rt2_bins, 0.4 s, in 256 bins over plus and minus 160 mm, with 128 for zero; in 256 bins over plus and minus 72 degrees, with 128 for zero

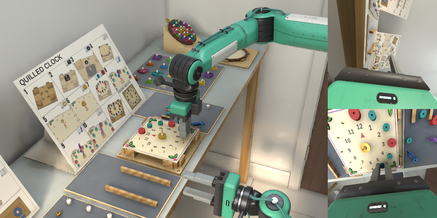R 572 -20 49, 1 0 -100, 0 -100 0, 14. L 476 188 59, 100 1 1, -1 0 100, 44. Base. Camera 207 874 768, 36 -75 -55, -91 -42 -3

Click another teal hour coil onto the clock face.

0 128 128 118 128 128 128 255 128 128 128 128 128 128 152 128 128 128
